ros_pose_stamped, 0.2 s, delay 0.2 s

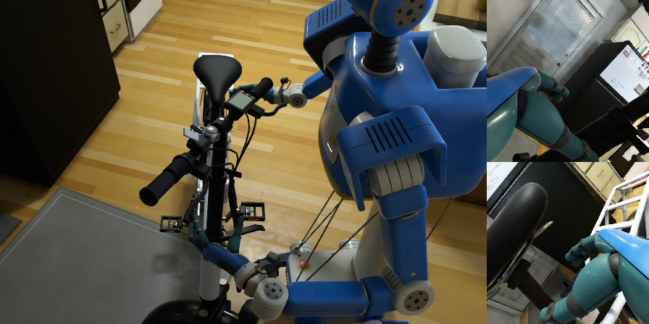R 335 -516 789, 91 41 -5, 39 -90 -19, 80, tips 15 -1 125, 21 94 126, 4 94 125. L 416 168 987, 2 -100 -2, -99 -2 -13, 94, tips 15 8 124, 21 -101 125, 4 -101 125. Base. Camera 387 808 1905, -3 -67 -74, -100 6 -1
right_pose: {position: {x: 0.3349, y: -0.5156, z: 0.7893}, orientation: {x: -0.720, y: -0.081, z: -0.657, w: 0.209}}
right_gripper: {position: 0.0801}
right_thumb: {thumb_x: 0.0152, thumb_y: -0.0008, thumb_z: 0.1246}
right_index: {index_x: 0.0212, index_y: 0.0941, index_z: 0.1256}
right_middle: {middle_x: 0.0041, middle_y: 0.0944, middle_z: 0.1254}
left_pose: {position: {x: 0.4161, y: 0.1682, z: 0.9869}, orientation: {x: 0.475, y: -0.532, z: 0.531, w: 0.457}}
left_gripper: {position: 0.0939}
left_thumb: {thumb_x: 0.0149, thumb_y: 0.0078, thumb_z: 0.1244}
left_index: {index_x: 0.0211, index_y: -0.1010, index_z: 0.1254}
left_middle: {middle_x: 0.0039, middle_y: -0.1012, middle_z: 0.1252}
base: {forward: 0.0000, left: 0.0000, turn_left: 0.000}

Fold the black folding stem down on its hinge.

right_pose: {position: {x: 0.3480, y: -0.5107, z: 0.7885}, orientation: {x: -0.720, y: -0.080, z: -0.656, w: 0.209}}
right_gripper: {position: 0.0805}
right_thumb: {thumb_x: 0.0153, thumb_y: -0.0012, thumb_z: 0.1243}
right_index: {index_x: 0.0211, index_y: 0.0944, index_z: 0.1250}
right_middle: {middle_x: 0.0041, middle_y: 0.0948, middle_z: 0.1254}
left_pose: {position: {x: 0.4161, y: 0.1576, z: 0.9854}, orientation: {x: 0.475, y: -0.532, z: 0.531, w: 0.457}}
left_gripper: {position: 0.0945}
left_index: {index_x: 0.0210, index_y: -0.1016, index_z: 0.1253}
base: {forward: -0.0002, left: 0.0000, turn_left: 0.000}
